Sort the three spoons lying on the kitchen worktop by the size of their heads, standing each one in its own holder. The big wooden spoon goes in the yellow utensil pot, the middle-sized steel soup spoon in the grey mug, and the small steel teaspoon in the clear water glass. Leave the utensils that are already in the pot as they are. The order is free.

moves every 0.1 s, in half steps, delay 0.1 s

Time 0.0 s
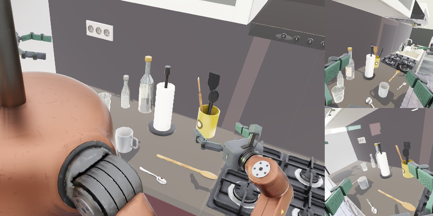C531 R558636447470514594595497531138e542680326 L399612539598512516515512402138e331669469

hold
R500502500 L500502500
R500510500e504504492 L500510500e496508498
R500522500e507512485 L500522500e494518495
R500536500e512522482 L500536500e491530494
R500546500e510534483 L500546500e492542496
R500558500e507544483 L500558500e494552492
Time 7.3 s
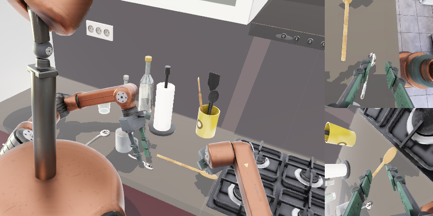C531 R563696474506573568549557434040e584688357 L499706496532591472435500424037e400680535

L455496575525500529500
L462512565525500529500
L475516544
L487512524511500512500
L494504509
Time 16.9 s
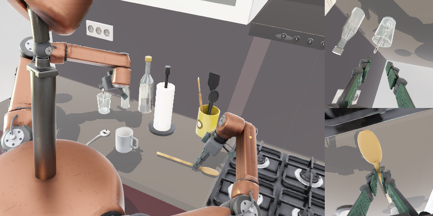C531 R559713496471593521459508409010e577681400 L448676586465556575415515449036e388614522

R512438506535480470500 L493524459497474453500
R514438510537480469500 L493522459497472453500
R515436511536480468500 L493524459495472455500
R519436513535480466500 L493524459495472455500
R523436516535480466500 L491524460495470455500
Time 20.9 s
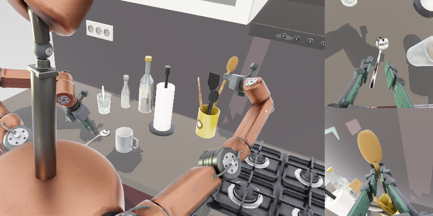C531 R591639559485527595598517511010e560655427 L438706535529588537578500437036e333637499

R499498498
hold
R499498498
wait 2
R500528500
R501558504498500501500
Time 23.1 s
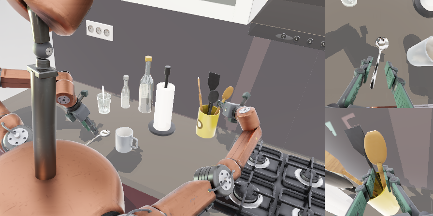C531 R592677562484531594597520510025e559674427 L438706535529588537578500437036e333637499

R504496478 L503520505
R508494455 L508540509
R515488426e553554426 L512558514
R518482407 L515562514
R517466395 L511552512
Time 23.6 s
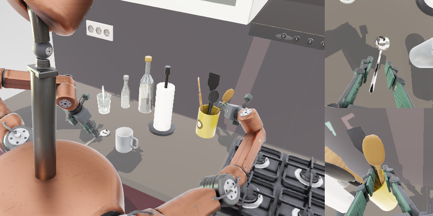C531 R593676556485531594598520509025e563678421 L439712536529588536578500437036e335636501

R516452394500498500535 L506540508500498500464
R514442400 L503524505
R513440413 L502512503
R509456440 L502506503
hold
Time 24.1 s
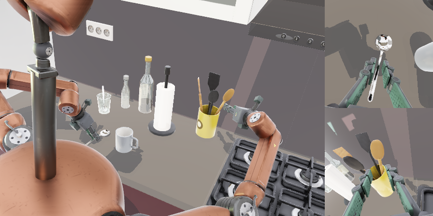C531 R596666537485531594598520509042e574683404 L441719538529588537578500438015e339635505

R501490487
hold
hold
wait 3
L499484498500502500500
L500468500500504503500
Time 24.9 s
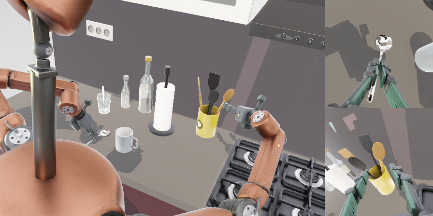C531 R597664534484531594597520510060e576683401 L441719538529588537578500438005e339635505

L500452500501512509500
L501448502502522513500
L502446503504532519500
L502448503504538524500
L502448503507542527500
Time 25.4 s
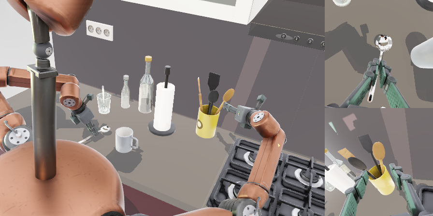C531 R596664534484531594597520510060e576682401 L441710539526590534570507429005e339634505

L505450504507544527500
L506450505505546528500
L506450505505546528500
L506450505505546528500
L509450506506546530500e536474521
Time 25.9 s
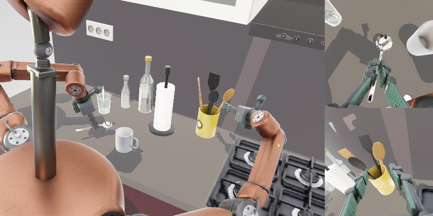C531 R596664534484531594597520510060e576682401 L442702540520593531546519413005e343632507

L512450506506544530500
L512450506506544530500
L515452507506546530500
L516454506505546528500
L518456505505546528500
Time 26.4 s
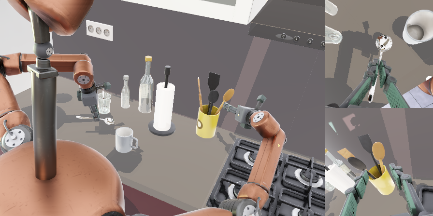C531 R597664534484531594597520510060e576683401 L444691541509595530509529405005e352626512

L522456504505544528500
L527458503505544528500
L528460502505544528500
L533464502505546528500
L536468499507546527500
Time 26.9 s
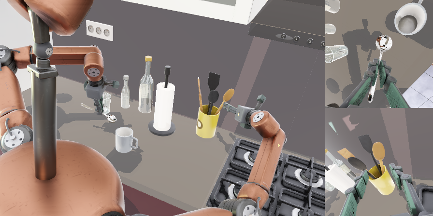C531 R596664534484531594597520510060e576683401 L448684542501595531477530407005e361622516

L541474496507546527500
L541478493507544527500e567466512
L542482490506544530500
L544486489505546528500
R499500498 L544490489505546528500
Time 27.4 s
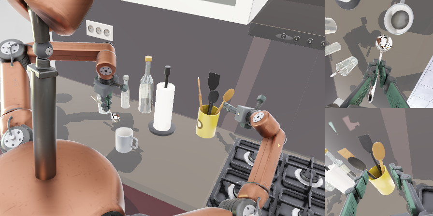C531 R596664534484531594597520510060e576682401 L457678541492593536442525423005e376614519

L545494488505546528500
L545496488505546528500
L545496488505544528500
L545498488505544528500
L545498488507544527500
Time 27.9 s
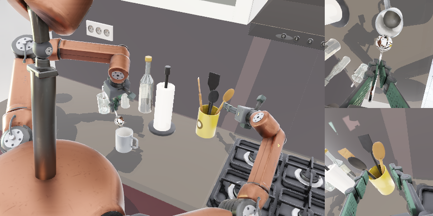C531 R596664534484531594597520510060e576683401 L465677539487590542419514443005e387611520

L545498488506542525500
L544496489505536521500e557482494
L531498493503524515500
hold
hold
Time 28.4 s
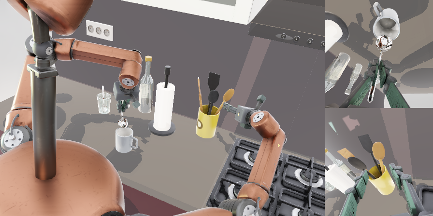C531 R596664534484531594597520510060e576682401 L474677537484586549405501468005e400608520

L500498500500502500500
hold
L499498498
L501514494
L504542488
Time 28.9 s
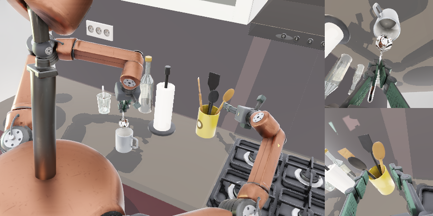C531 R596664534484531594597520510060e576682401 L474677537484586549405500469005e400608520

L505574479
L508598473
L508604470
L507598471e539528514
L506580477e533518509
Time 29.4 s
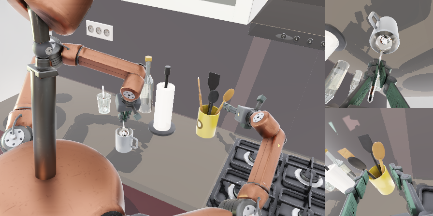C531 R596664534484531594597520510060e576682401 L475690533484585549405500469005e405612523

L505558482e525516507
L504538488e516512506
L500522493
L499512496498500501510
hold
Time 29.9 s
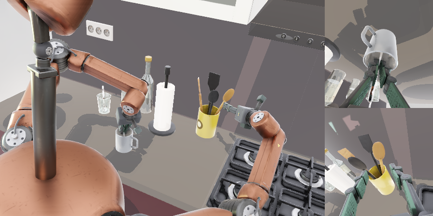C531 R596664534484531594597520510060e576682401 L476702530484586549405500469005e410615524

hold
hold
hold
hold
L501478492
L504456485
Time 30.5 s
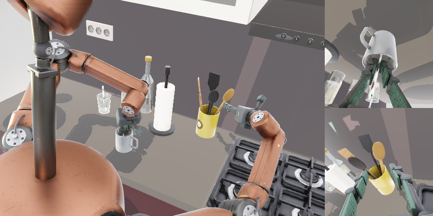C531 R596664534484531594597520510060e576683401 L476703530484586549405499469016e410615524

L507426475
L508408470
L510394466e496456473
L510390466500500500540e498452470
L510394469500500500540
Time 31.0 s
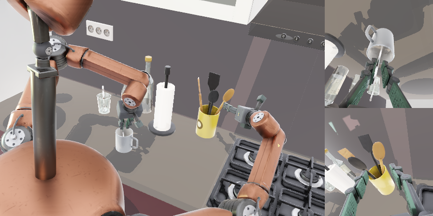C531 R596664534484531594597520510060e576683401 L478688525484586549405500469016e409608520

L508406473501500502540
L505436482501500502539
hold
L500488497500500500500
hold
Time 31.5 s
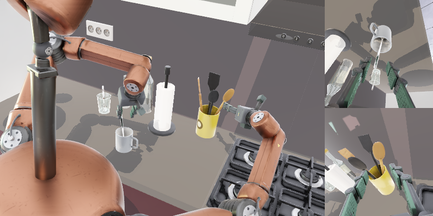C531 R596664534484531594597520510060e576683401 L479673521484586549405499469047e409604517

hold
hold
hold
hold
hold
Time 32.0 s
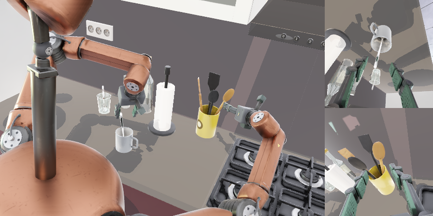C531 R596664534484531594597520510060e576683401 L479673521484586549405499469060e409604517

hold
hold
hold
hold
hold
